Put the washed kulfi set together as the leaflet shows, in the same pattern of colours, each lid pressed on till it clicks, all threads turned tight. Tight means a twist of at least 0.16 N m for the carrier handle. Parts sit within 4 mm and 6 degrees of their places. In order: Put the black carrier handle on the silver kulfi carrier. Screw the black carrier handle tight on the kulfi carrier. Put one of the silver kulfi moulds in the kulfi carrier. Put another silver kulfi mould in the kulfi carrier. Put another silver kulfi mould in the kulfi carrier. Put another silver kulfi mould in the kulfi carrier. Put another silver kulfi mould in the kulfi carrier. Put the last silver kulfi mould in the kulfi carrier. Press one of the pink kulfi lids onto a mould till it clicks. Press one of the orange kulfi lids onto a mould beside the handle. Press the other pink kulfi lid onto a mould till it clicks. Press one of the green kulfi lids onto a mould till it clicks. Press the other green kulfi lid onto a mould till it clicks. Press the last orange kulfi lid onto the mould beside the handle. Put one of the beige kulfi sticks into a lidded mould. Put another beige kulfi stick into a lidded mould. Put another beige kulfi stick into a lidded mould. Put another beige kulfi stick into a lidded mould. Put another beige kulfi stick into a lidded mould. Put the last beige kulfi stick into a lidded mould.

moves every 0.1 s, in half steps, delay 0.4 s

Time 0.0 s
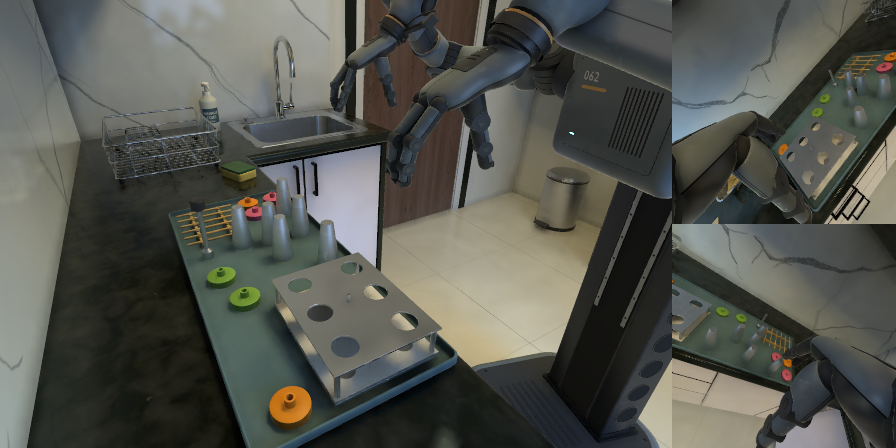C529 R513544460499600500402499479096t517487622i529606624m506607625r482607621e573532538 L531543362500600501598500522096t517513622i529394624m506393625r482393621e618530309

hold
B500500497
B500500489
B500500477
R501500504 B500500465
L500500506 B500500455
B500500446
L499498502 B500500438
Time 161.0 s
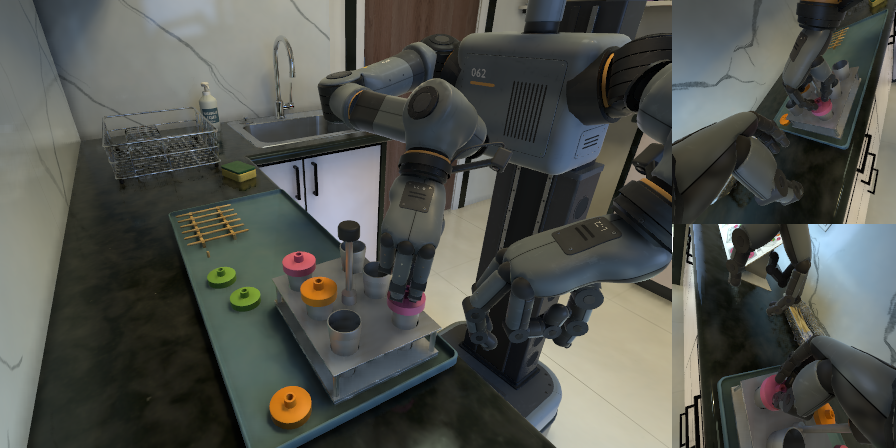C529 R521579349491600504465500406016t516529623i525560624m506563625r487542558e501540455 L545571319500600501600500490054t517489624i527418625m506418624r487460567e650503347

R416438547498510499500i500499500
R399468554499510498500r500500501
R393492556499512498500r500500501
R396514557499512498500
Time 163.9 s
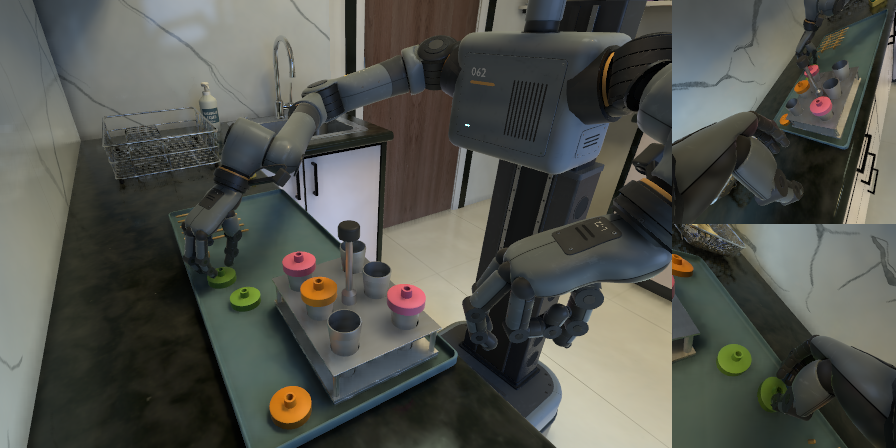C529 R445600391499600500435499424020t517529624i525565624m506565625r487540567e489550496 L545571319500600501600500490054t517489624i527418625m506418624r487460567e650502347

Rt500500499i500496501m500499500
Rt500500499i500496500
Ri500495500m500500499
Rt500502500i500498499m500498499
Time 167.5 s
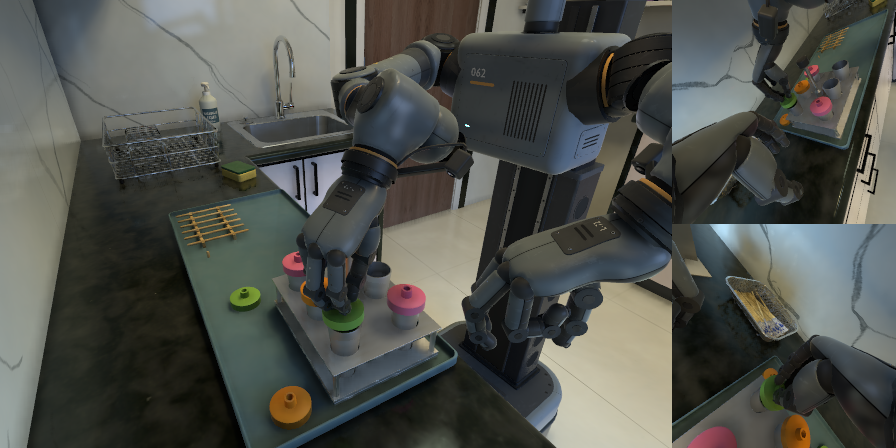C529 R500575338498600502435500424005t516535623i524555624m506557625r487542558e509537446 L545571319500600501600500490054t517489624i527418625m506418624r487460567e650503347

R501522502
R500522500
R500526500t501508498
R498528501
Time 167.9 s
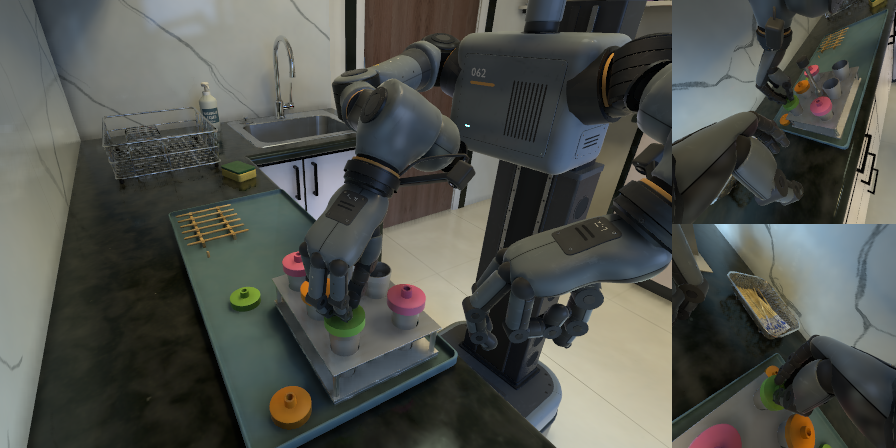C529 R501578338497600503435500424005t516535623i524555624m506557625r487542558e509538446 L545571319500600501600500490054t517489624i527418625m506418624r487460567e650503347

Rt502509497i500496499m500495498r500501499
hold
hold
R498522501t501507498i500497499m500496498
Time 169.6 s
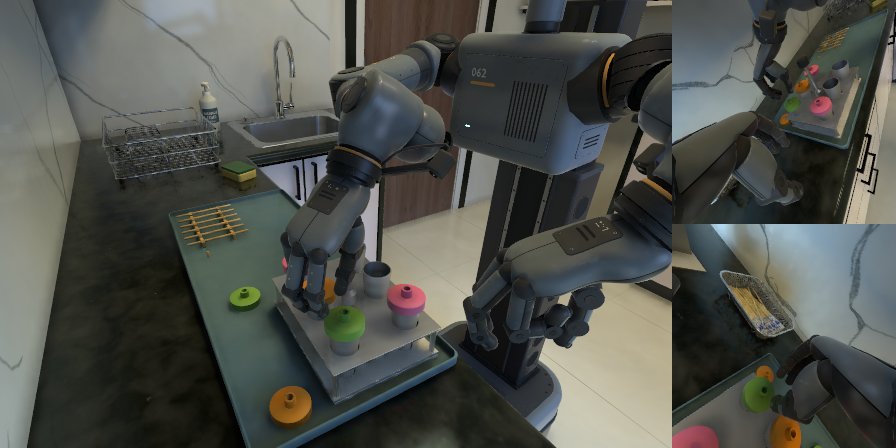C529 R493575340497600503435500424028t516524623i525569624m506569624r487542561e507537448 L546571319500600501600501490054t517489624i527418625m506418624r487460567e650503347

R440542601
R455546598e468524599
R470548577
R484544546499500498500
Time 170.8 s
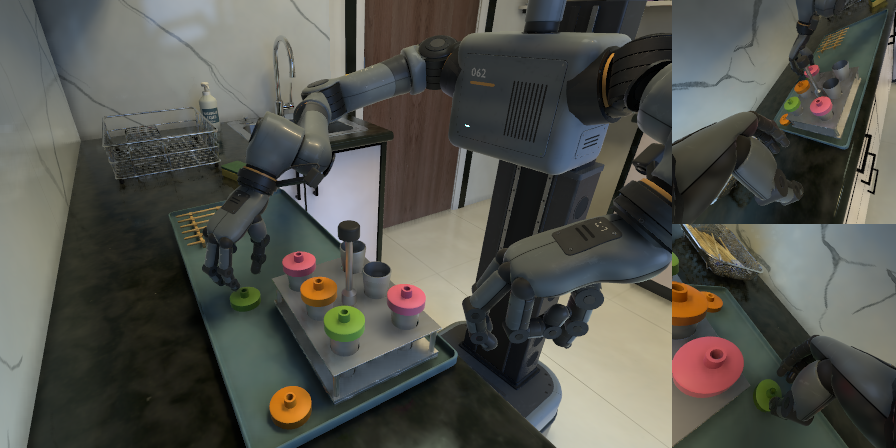C529 R459594376499600500435500424031t517523623i526570625m506570624r487540566e490548485 L545571319500600501600500490054t517489624i527418625m506418624r487460567e650503347

R500512500t500505500i499494500m500495500
Rt500506500m500495500
Rt500506500i499494500m500495500
Rt500506500i499494500m500495500
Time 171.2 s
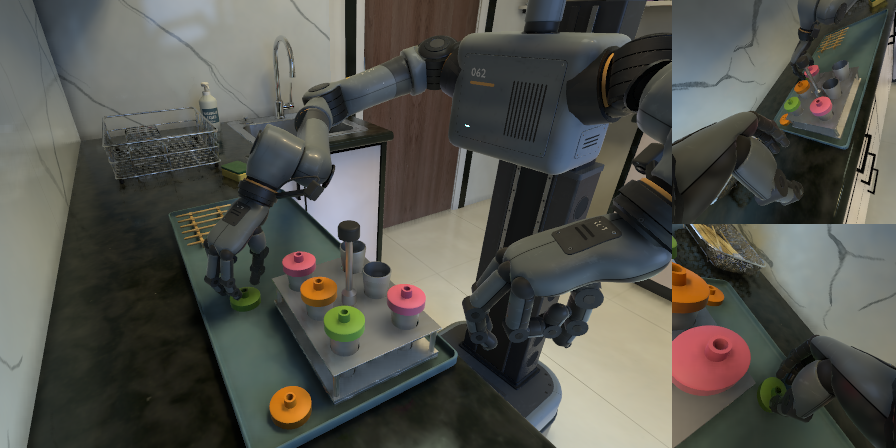C529 R459599376498600501435499424023t517526624i525565625m506566624r487540566e491550483 L545571319500600501600500490054t517489624i527418625m506418624r487460567e650503347

Rt500506500i499494500m500495500
Rt500502499i499494499m500495500
R501500502t500505498i500497498m500499499
Rt501509497i500496498m500497498r500500498
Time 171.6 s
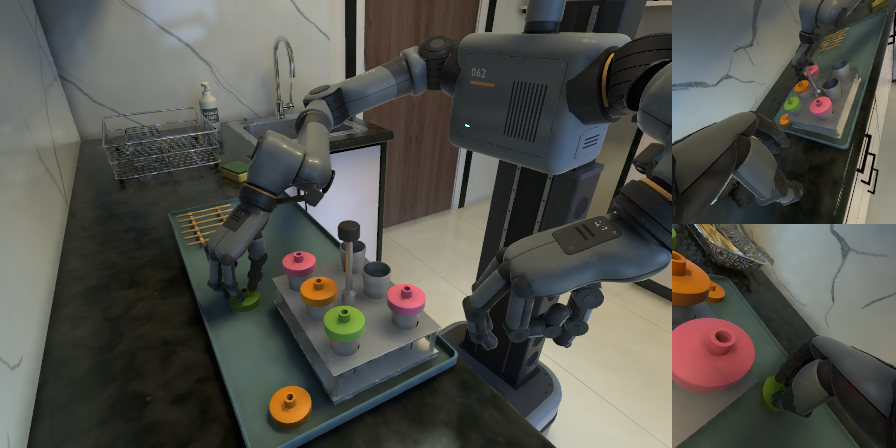C529 R459601376498600501435499424011t517532624i525559625m506561625r487540566e491551483 L545571319500600501600500490054t517489624i527418625m506418624r487460567e650503347

Rt501512496r500500497
Rm500496498
R502496501i500496499r500500497
R509478508t500508498m500495498r500500497
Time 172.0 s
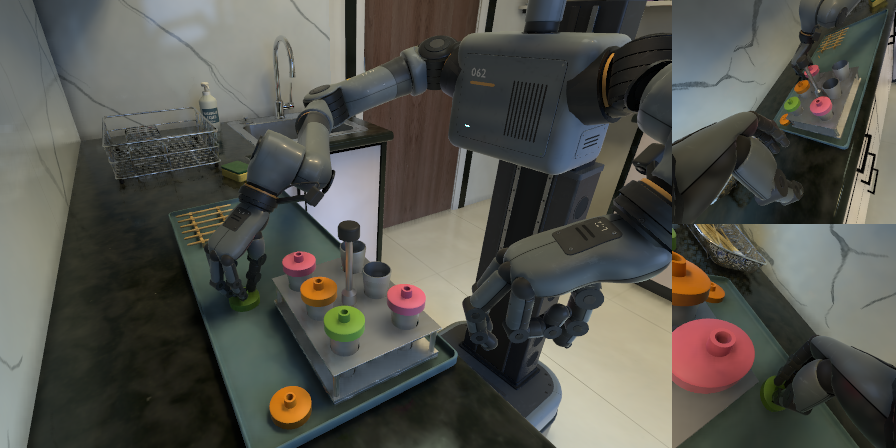C529 R459601376498600501435499424006t517533624i524554625m506557625r487540566e491551484 L545571319500600501600500490054t517489624i527418625m506418624r487460567e650503347

R520456517500496500500i500495498m500494497
R541440534500494500500r500500497e486474544
R564434550499492498500
R581434550499490498500
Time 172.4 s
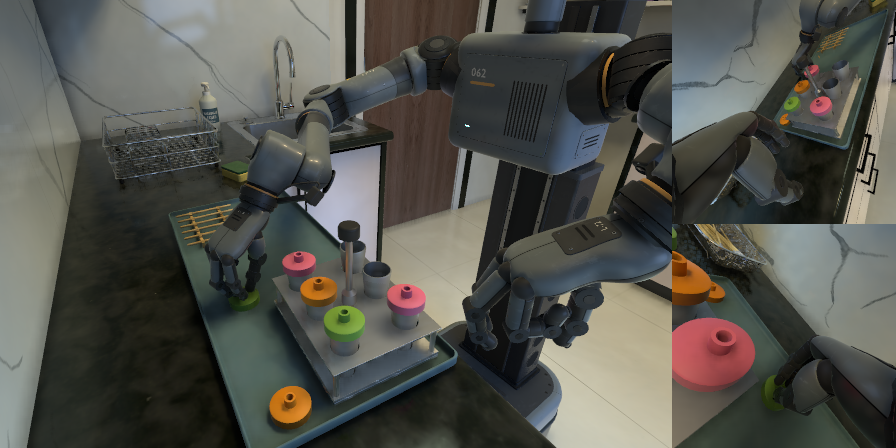C529 R459601376498600501435499424004t517536623i524555625m506559625r487540563e491551484 L545571319500600501600500490054t517489624i527418625m506418624r487460567e650503347

R590438539502490499500t501509497i500497499m500495498r500501498
R597440520502490499500
R602444500501490498500
R600454479501490498500r500501499e498480463
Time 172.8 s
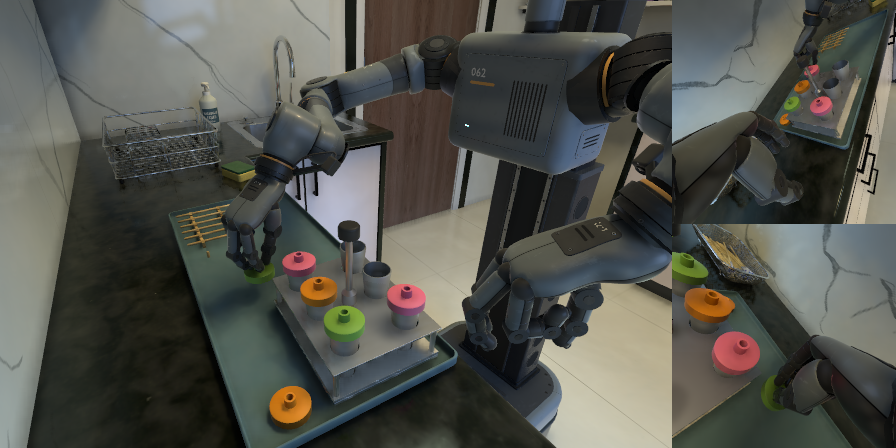C529 R468589382498600500438499422004t517535624i524553624m506558624r487540560e488547493 L545571319500600501600500490054t517489624i527418625m506418624r487460567e650502347

R594466467502490499500
R572490467502492499500
R543512477501494498500r500501499
R518512489
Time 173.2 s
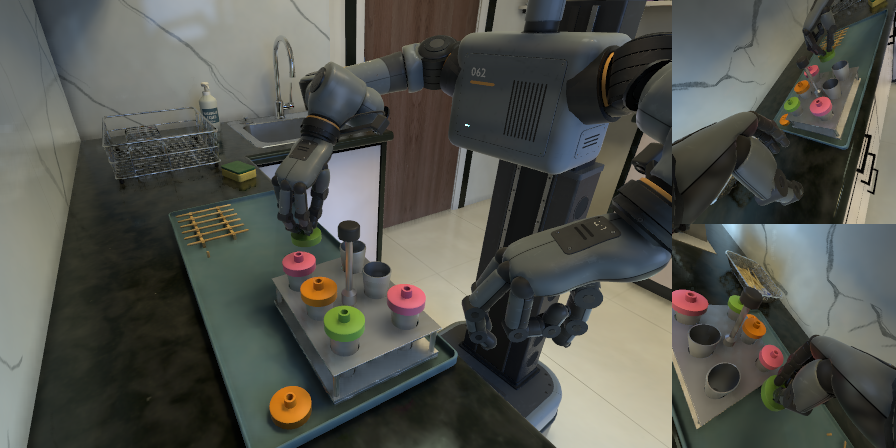C529 R488576387498600499444498417004t517536623i524554624m506558624r487541558e488544496 L545571319500600501600500490054t517489624i527418625m506418624r487460567e649502347

hold
R501500502
hold
R500500500499500502500
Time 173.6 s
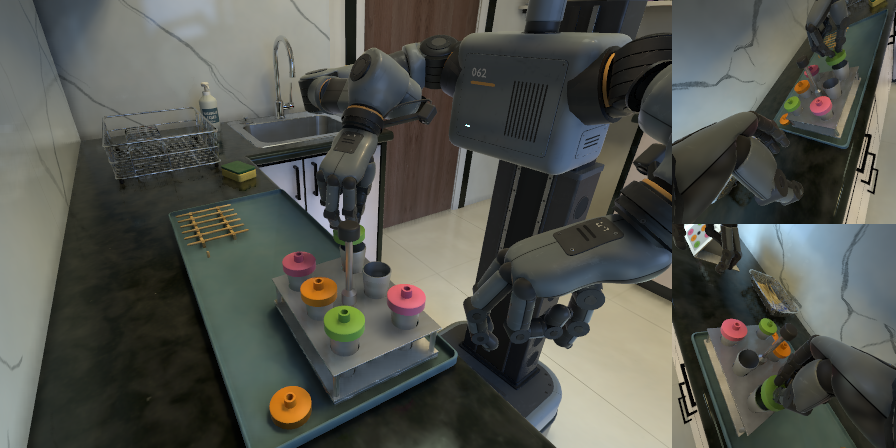C529 R504573380499600501449500414004t517536623i524554624m506558624r487542557e488543487 L546571319500600501600500490054t517489624i527418625m506418624r487460567e650503347

R503504503500500506500
R507510508501500510500
R506512507500500508500
R501512504
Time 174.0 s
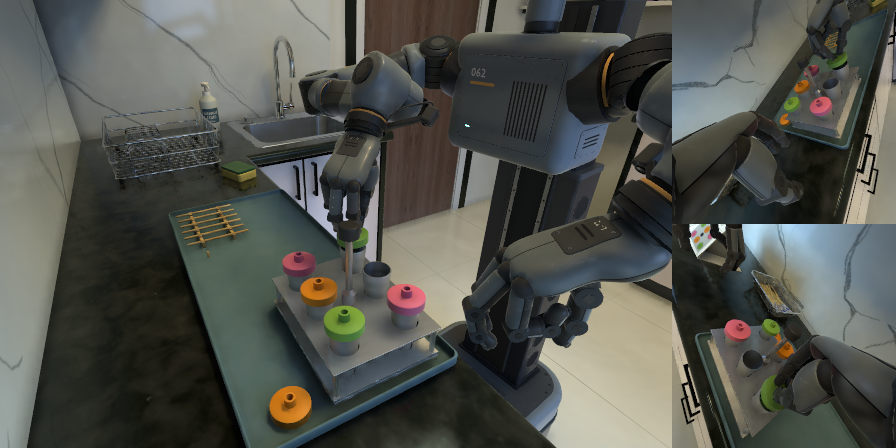C529 R505574380499600500449500414004t517536623i524554624m506558624r486543556e488543486 L545571319500600501600500490054t517489624i527418625m506418624r487460567e650503347

R500516500
R500520500
R500522500
R500520500
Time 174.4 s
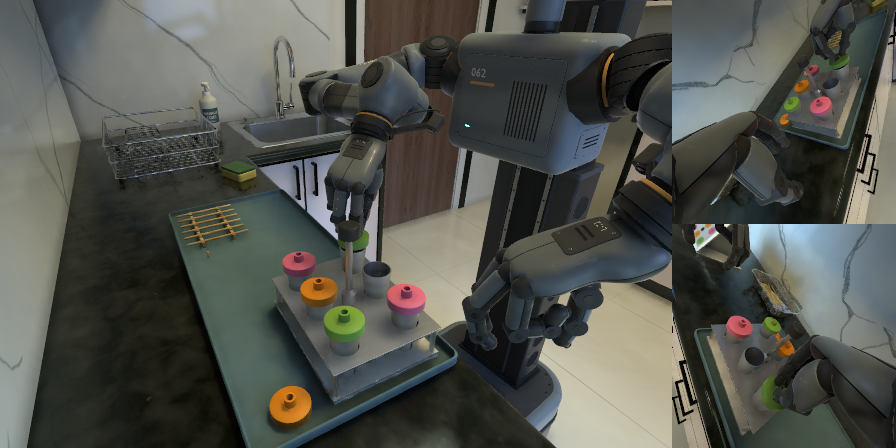C529 R505575381493600500449497414004t517536623i524554624m506558624r486543556e488543487 L545571319500600501600500490054t517489624i527418625m506418624r487460567e650503347

R500520500
R498528501
R498528501
hold
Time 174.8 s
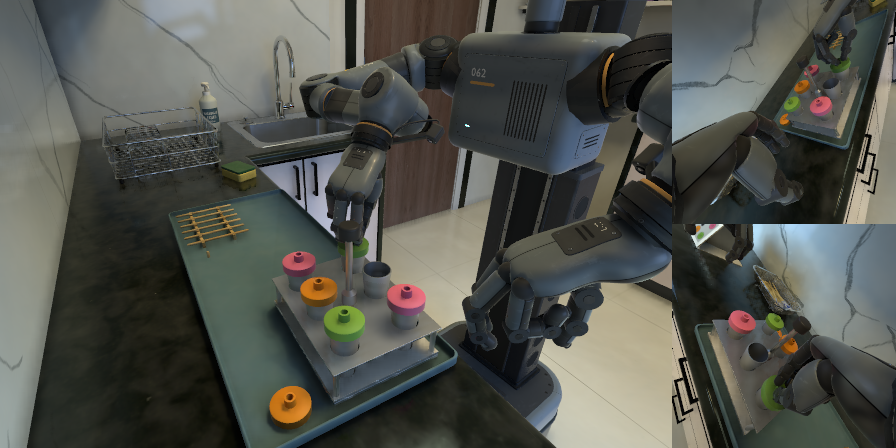C529 R505579381493600500449497414004t517536623i524554624m506558624r486543556e489545487 L545571319500600501600500490054t517489624i527418625m506418624r487460567e650503347

hold
R496522501t501506499m500496499 L479498498t500497500i500503500m500502500
R496518501t500502500i500499500m500499500 L460494499500502500500t500492500i499508500m500508500
R496514499t500499500i500501500m500501500 L438502501499506498500t500488500i499511500m500512500
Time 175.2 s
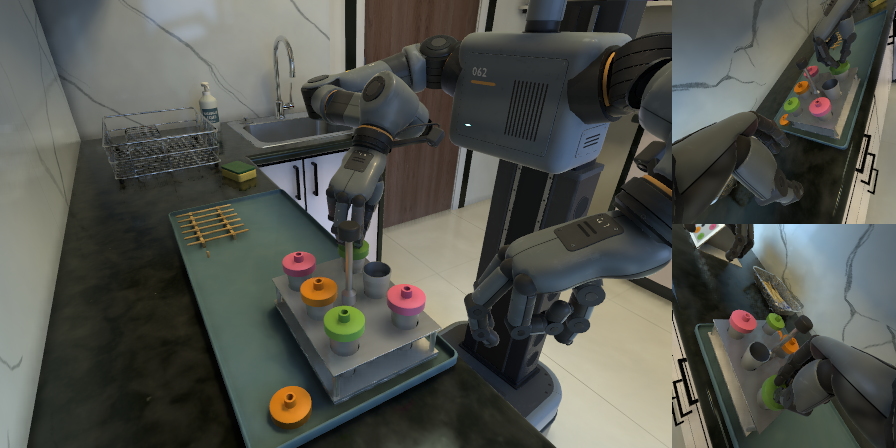C529 R505580381493600499449495414003t517536623i524554624m506558624r486543556e489546487 L546571320499600501600501490054t517489624i527418625m506418624r487460567e650502347

R498508501t500498500i500501500m500501500 L420514504499506498500t500497500i500501500m500501500
R498504501t500497500i500502500m500502500 L410524505500506500500t500494499i500503499m500502499r500500498
R498496501t500497500i500503500m500502500 L408526506500506500500t500498500i500503500m500503500r500500501e406496485
R499476504t500493500i501509500m500506499r500499502 L410530505500506500500t500497500m500504500r500500501e405504490
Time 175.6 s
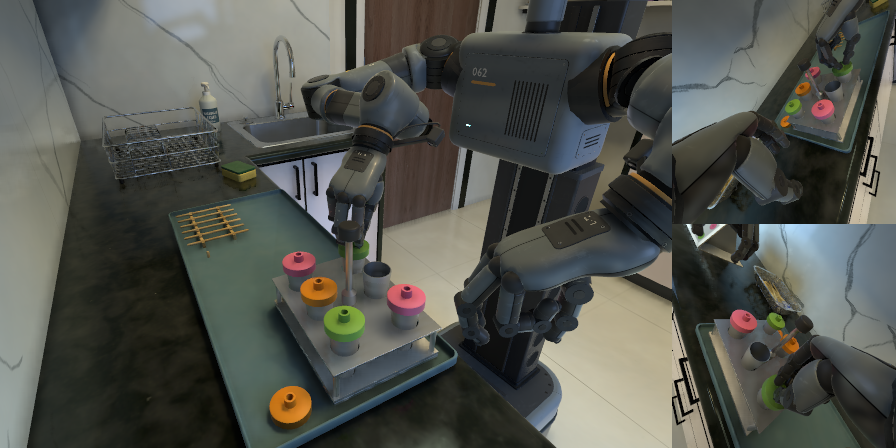C529 R505580381493600500449496414004t517536623i524554624m506559625r486543556e489546487 L542570320499600501599501490049t517486624i526421625m506420624r487460567e646502346

R498454513500498500500t500488501i501515500m500510500r500499505 L412532507499508502500t500498500m500504500r500500501e408514493
R489440543499494498500t500491501i501512500m500508500r500497506 L415534508499508502500t500497500m500501500
R481438570499490496500r500498506e487466577 L414536506498506501500t500493499i500503500m500502500r500500497
R474444589501490496500r500499505 L415538508498506501500t500499500i500501500m500500501r500500499
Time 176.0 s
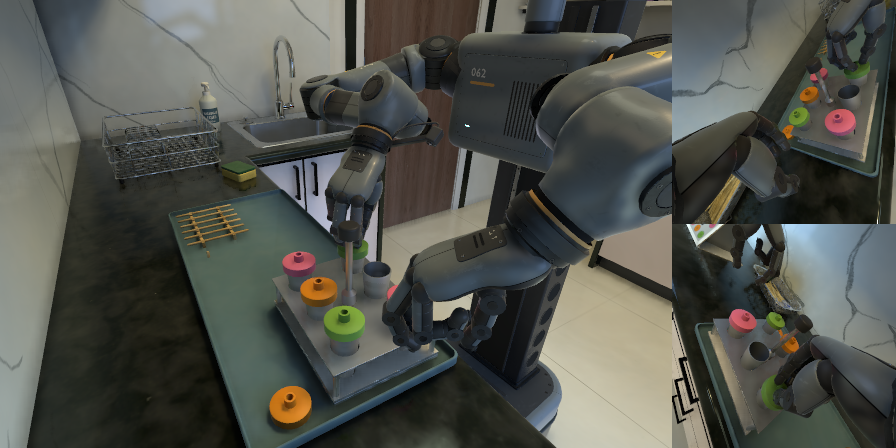C529 R505580381493600500449497414008t516534623i524556624m506561625r486543556e489546487 L523575321501600501599499485035t517478623i526427624m506426624r487460566e628500342

R472450598501490496500r500500504 L415540508498506501500t500501500i500499500m500501500r500500501
R472462598501488496500 L423544506499506502500i500499500r500500502
R473474593501488498500 L432546503499506502500i500499500r500500501
R479492573501492498500 L457542502500504500500
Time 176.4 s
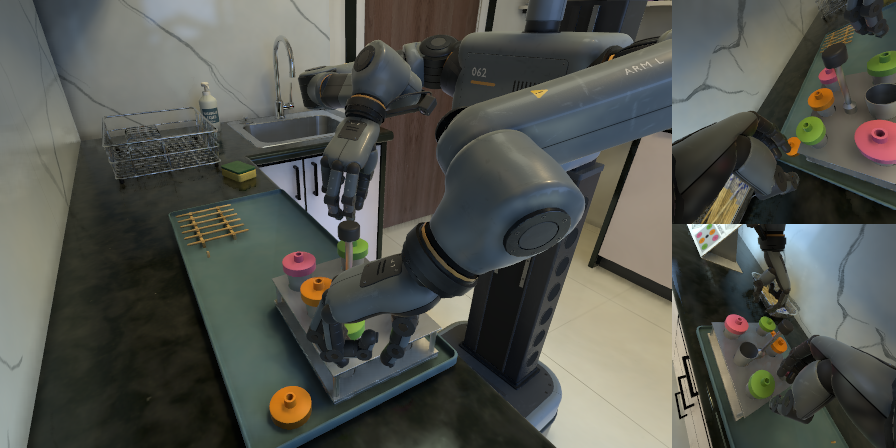C529 R504570387494600500452497412029t516524624i526569624m506570625r487540562e487540496 L507581322501600502598500480030t517476624i526430625m506429624r487460567e607505342

R487508549501496498500 L478536502500502500500
R494508523501498498500 L493520496
L501506496499500502500
R502500499
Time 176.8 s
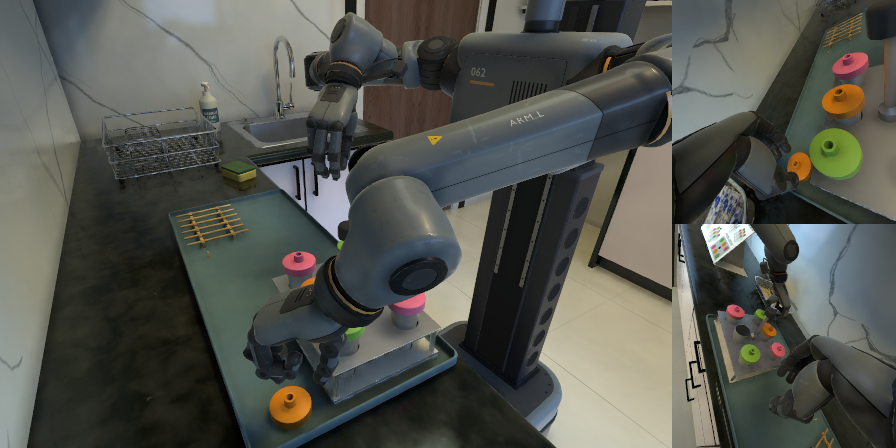C529 R497560410497600499460498408030t516523624i526570624m506570625r487540566e489534520 L487592325501600501597499475029t517476623i526430625m506430624r487460567e589517345

L500500500e497492503
R499500502
hold
L500504500t500498500i500503500m500502500
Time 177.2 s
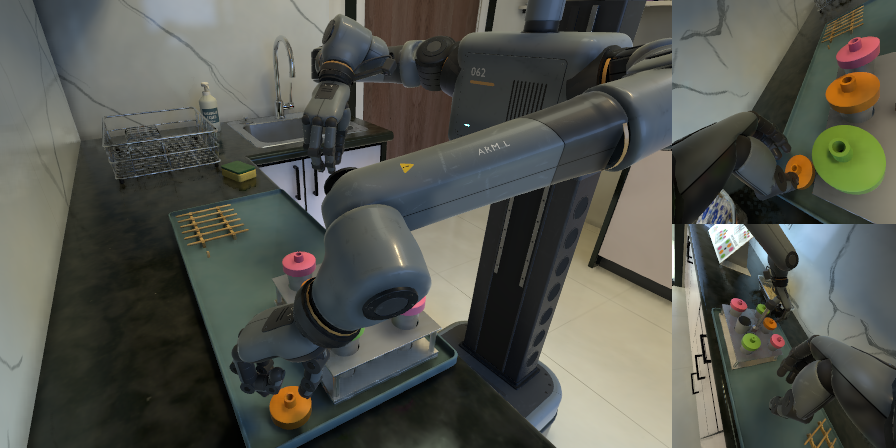C529 R495561417498600499462499408030t516523624i526570624m506570625r487540566e492532528 L485596325501600501596500474029t517476623i526430625m506430624r487460567e585521347

L501516502500502500500t500495500i499506500m500504500
L502528506500504500500m500504500
L502528506t500496500i499506500m500504500
L501520502t500497500i499506500m500504500
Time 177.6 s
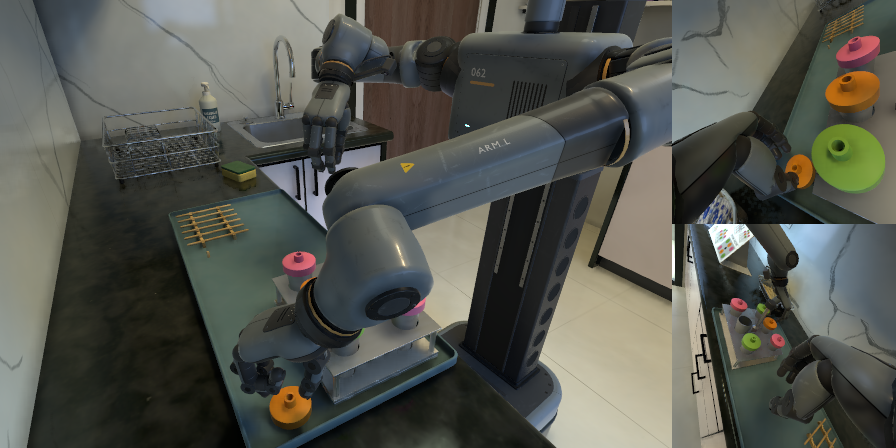C529 R495561417498600499462499408030t516523624i526570624m506570625r487540566e492532528 L485596325501600501596500474029t517476623i526430625m506430624r487460567e585520347

L500510500t500497500i499506499m500504500
Lt500496500i499506499m500504500
Lt500496500i499506499m500504500
Lt500496500i500504500m500504500
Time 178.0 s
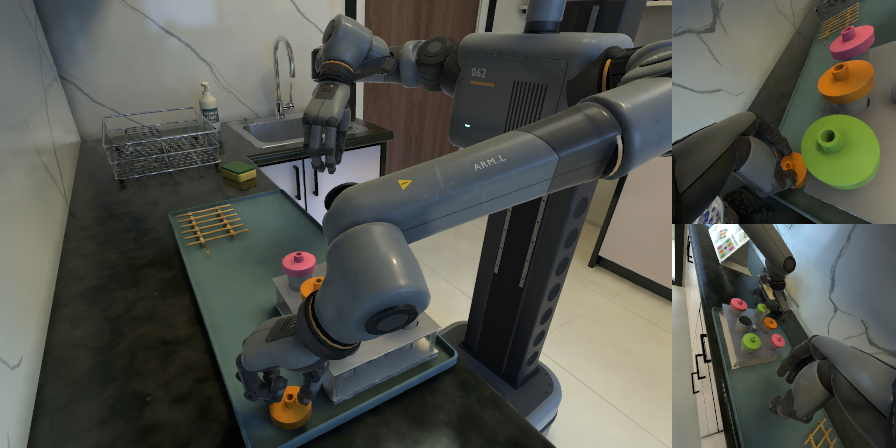C529 R495561417498600499462499408030t516523624i526570624m506570625r487540566e492532528 L485601325501600501596500472019t517471623i525436625m506434624r487460567e584523347

Lt500495500i500503500m500504500
Lt500494499m500504500
Lt500498499i500499500m500504500
Lm500505500
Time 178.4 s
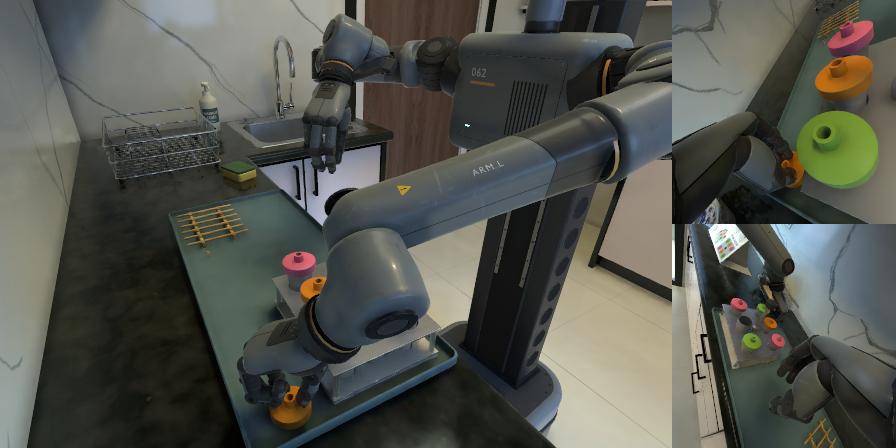C529 R495561417498600499462499408030t516523624i526570624m506570625r487540566e492532528 L485602326501600501596500472011t517469624i524443624m506439624r487460567e584524347

Lt500495499i500502500m500500499
Lt500490498i500504499m500501499r500500498
L500498500501502502500t501487497i500505498m500502498r500500497
L500474500501516502500
L504444499500532500500t501490497i500505498m500505498r500500497
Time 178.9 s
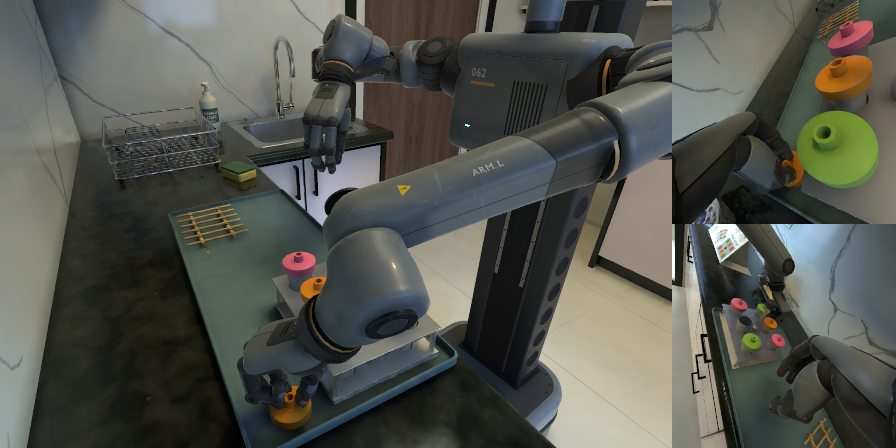C529 R495561417498600499462499408030t516523624i526570624m506570625r487540566e492532528 L485602326501600501596500472007t517468624i524444624m506445625r487460567e584524347

L516416499500554500500r500500497
L533402499498574501500e465488523
L552402502500582500500r500500497e460480528
L568410505500584500500
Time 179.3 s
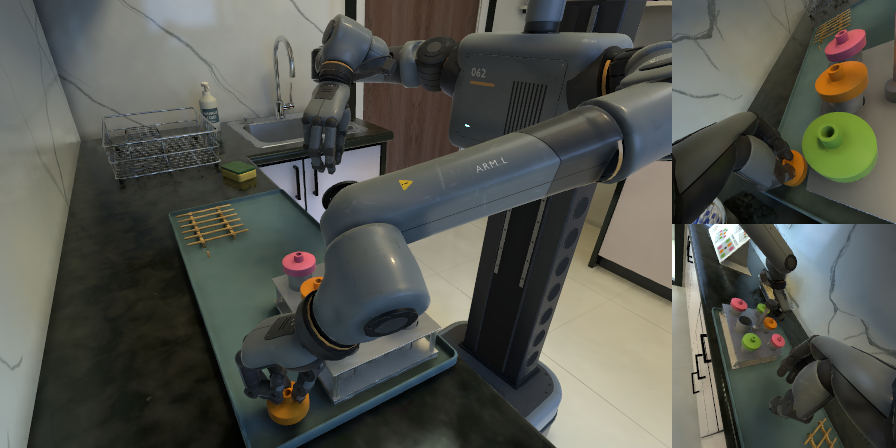C529 R495561417498600500462499408030t516523624i526570624m506570625r487540566e492532528 L485598325500600501593500464004t517465624i524444624m506443624r487460564e584524347

L584424511499584498500
R502500499 L593436521501586498500r500499497
L595452539501586498500e545470477
L586466560499582498500e561468472
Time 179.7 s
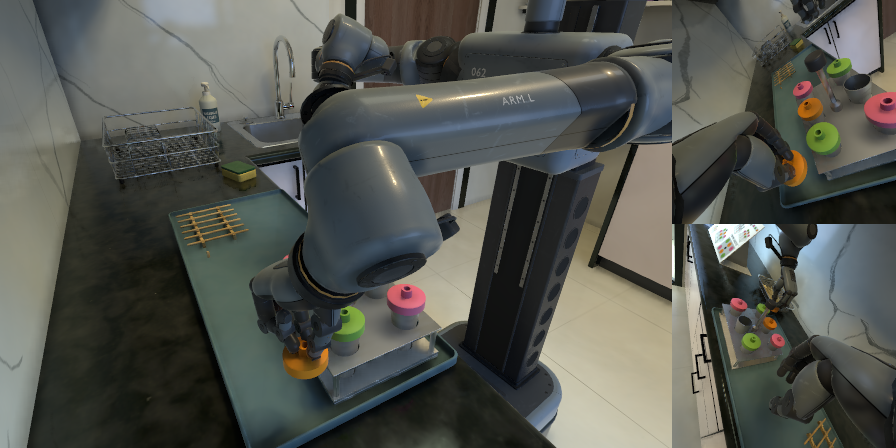C529 R495561417498600499462499408030t516523624i526570624m506570625r487540566e492532528 L493578325499600500562500421004t517465623i524444624m506443624r487460561e579521351

L559486589499568496500e550478479
L528504611501550496500t501491498r500499499e531488491
L499518621501528498500e508492498
L482528618
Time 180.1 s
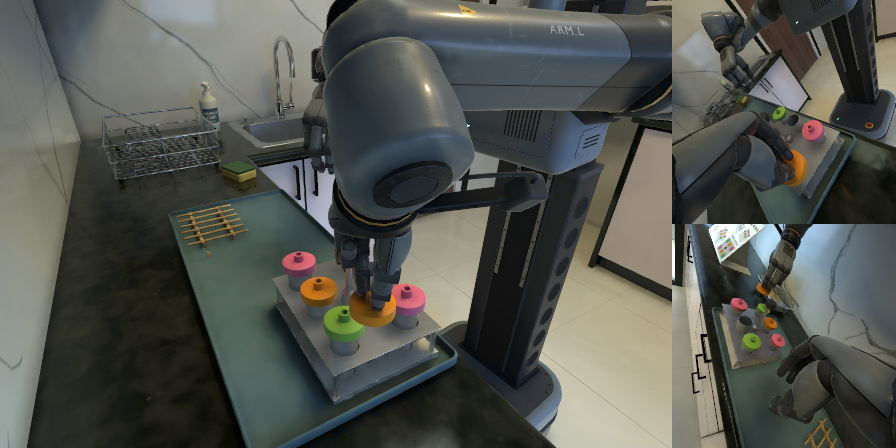C529 R495561417498600500462499408030t516523624i526570624m506570625r487540566e492532528 L512566331499600500503500400004t517465623i524444624m506443624r487459558e585516348

L482536589
L488540551
L494526523
L498510509
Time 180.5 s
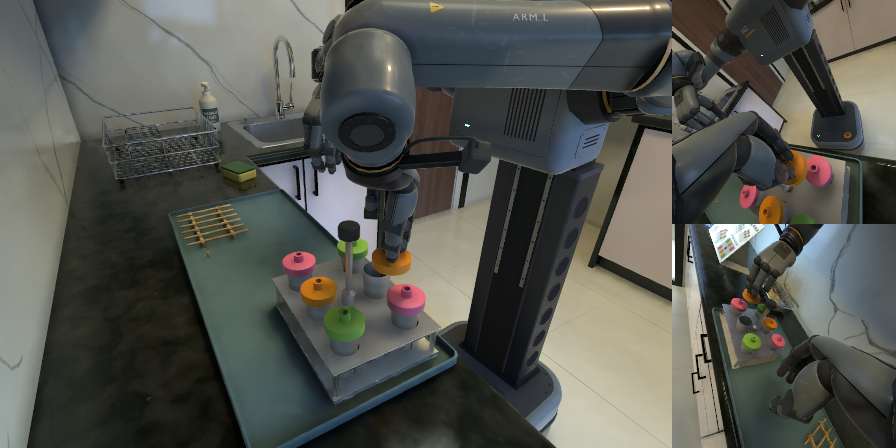C529 R495561417498600499462499408030t516523624i526570624m506570625r487540566e492532528 L516567355499600500472499404004t517465624i524444624m506443624r487458557e592512345

hold
hold
L502514499495500506500
L501528498492500509500
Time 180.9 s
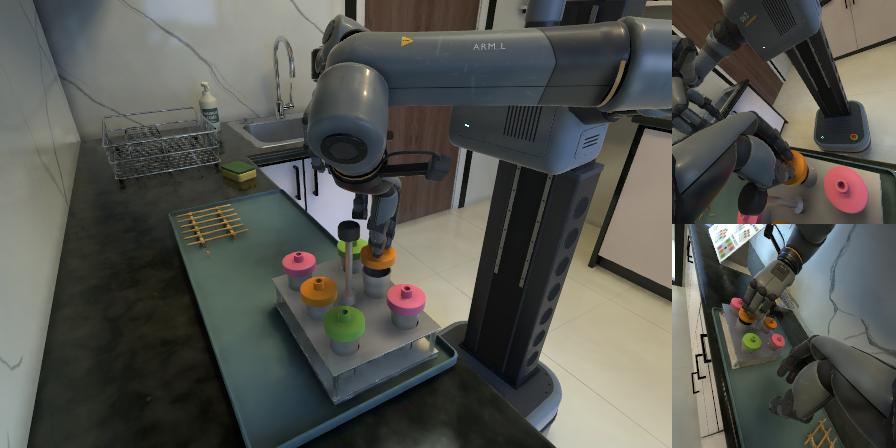C529 R495561417498600500462499408030t516523624i526570624m506570625r487540566e492532528 L514574365500600500472500404004t517465624i524444624m506443624r487458556e590514345

L501528498
L500522500
L501520502
L501520502e498502501
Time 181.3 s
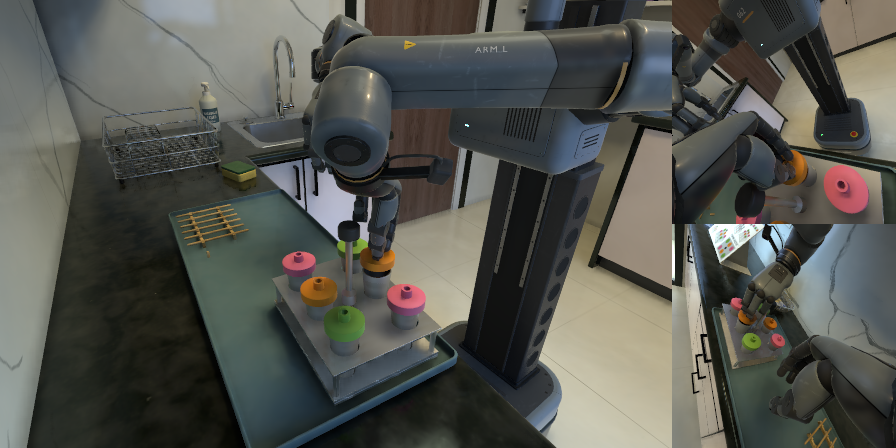C529 R495561417498600499462499408030t516523624i526570624m506570625r487540566e492532528 L514576365498600498472497404004t517465624i524444624m506443624r487458556e591515345

L500522500
L499528498
L499528498
L499528496
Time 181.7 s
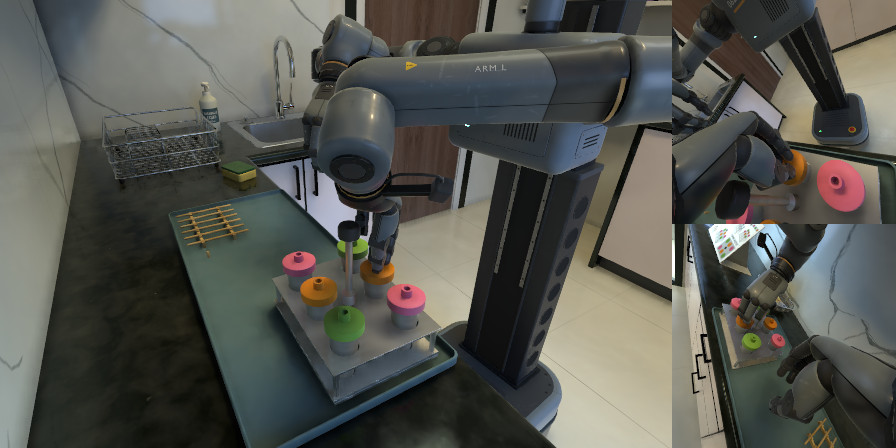C529 R495561417498600499462499408030t516523624i526570624m506570625r487540566e492532528 L514580365496600497473496404004t517465624i524445624m506444624r487458556e592517344

hold
hold
hold
Rt500496501i500506502m500496498
Rt500485502i501517503m500484487
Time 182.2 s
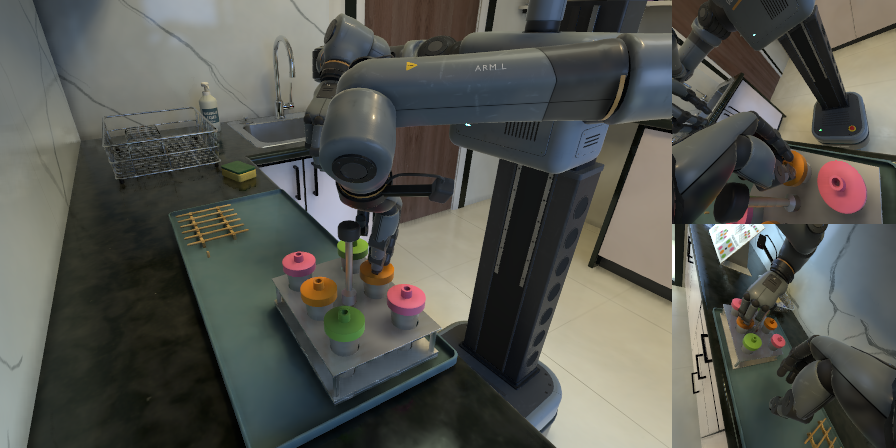C529 R496561417498600499462499408030t516523624i526570624m506570625r487540566e492532528 L514581365496600496473495404004t516466624i524446624m506445624r487458556e591516344

Rt500473500i502528501m500474468
Rt501471498i503527498m500480462
Rt501477496i502519496m500490469
Rm500498480
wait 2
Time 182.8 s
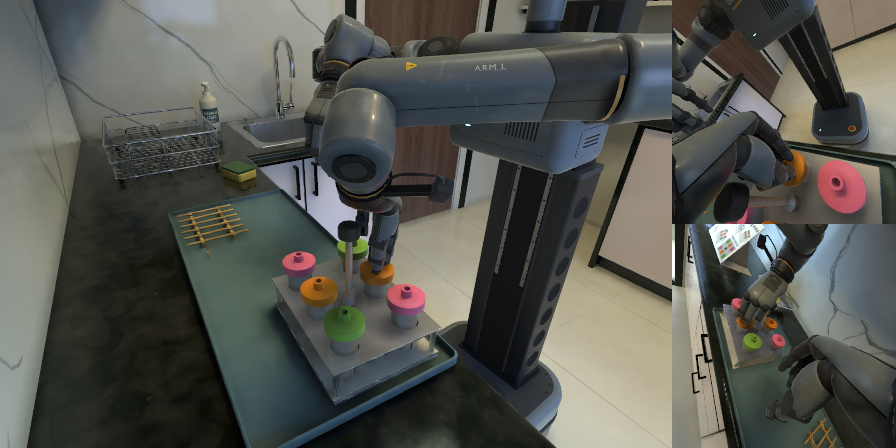C529 R496561417498600499462499408043t516510626i527586628m506554611r487540566e492532528 L514581365496600496473495404004t516466624i524446624m506445624r487458556e591516344

Rm500500498
hold
hold
hold
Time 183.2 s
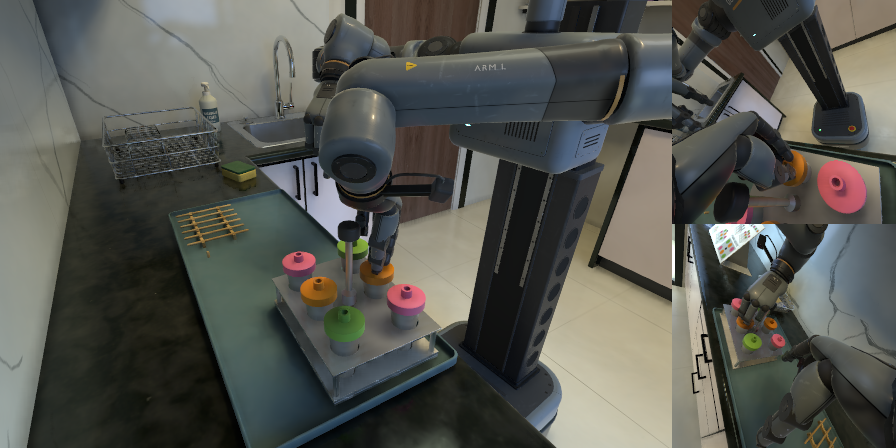C529 R496561417498600499462499408068t517488622i529602625m506544577r487540566e492532528 L514581365496600496473495404004t516466624i524446624m506445624r487458556e591516344

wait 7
R484498496502496499500t500509502i500499500 L499524496t501492498i500503500m500502499r500499500
R472496496502494499500t500515502i500494500 L499518496t500497499i500501500m500501500r500499500
R457504496504492501500t500517498i499490500 L499514496t500501500i500499500m500499500r500501500
R447514497504490501500t500513494i499491499 L499510496t500501500i500498500r500501500
R439520497504488501500t500511487i499491494e499500498 L499504498t500502500i500497500m500498500
R435526498504488501500t500511486i499489487e498502494 L499496498t500503500i500496500m500497500
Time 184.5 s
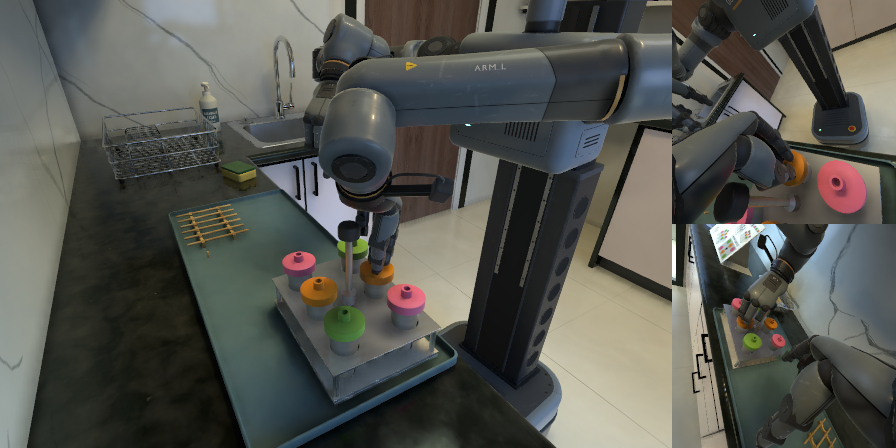C529 R495560417498600500463499407067t517489622i529601625m506544575r487540566e492532528 L514581365496600496473495404004t516466624i524446624m506445624r486458556e591516344

R433528499504486501500t500511490i499489485e497508490 L499482498500498500500t500506500i501492501m500493500r500500502
R435528500504486501500t500511495i499490489e496510487 L501466498500492500500t500509499i501487500m500488500r500501505
R436528502505486503500t500510499i499490495e494508485 L507450496500476500500t500507499i501488500r500502506
R438530501505486503500t500512500i499490499 L511442488501460502500i501492500r500502506e545472489
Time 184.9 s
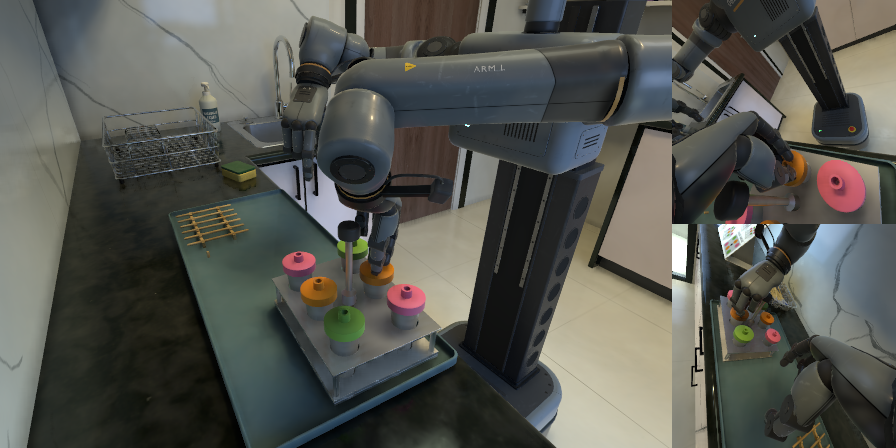C529 R484562417498600503470502405042t517508618i527589624m506544575r487540566e492532528 L514581365496600496473496404007t516468624i524445624m506443624r487458556e592516344

R439530499505486503500t500509500i499488500 L519442474502448501500t500501500r500500505e563466486
R437530499505488503500i499490500 L528446461504444501500r500500504e573468485
R437534499504488501500i500495500 L536464450504444499500e582480489
R437532499504486501500t500498500i500499499 L540472445502444499500e583482493
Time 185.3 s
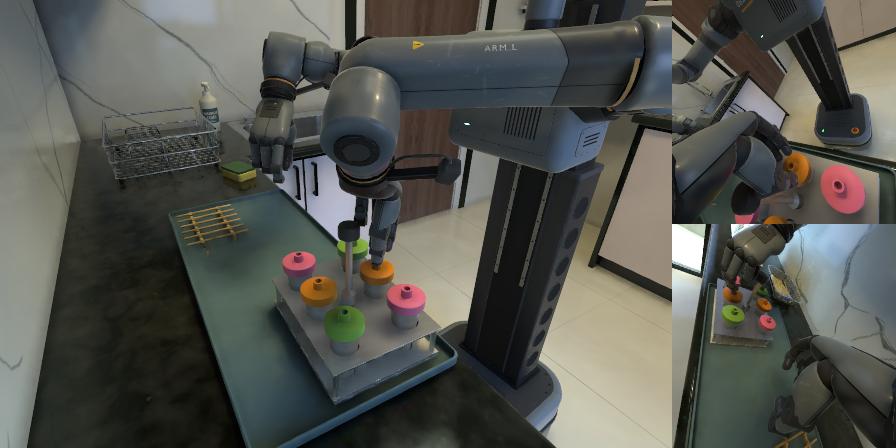C529 R470569417497600506480506402021t517522608i526574609m506544575r487540566e491534525 L514574364497600496481495402026t516476624i525433624m506433624r487459561e594513344

R437534499505486503500t500496499i500496498m500500499r500500499 L542484442502444499500e584488496
R438534501505486503500t500497500i500498500m500499500r500500501 L543492440502444501500e579492500
R440536501505486503500t500501500i500500501m500500501 L543500440502446501500e576494505
R439536499505486503500t500503500i500499500m500500499r500501500 L543504440502446499500e571496509
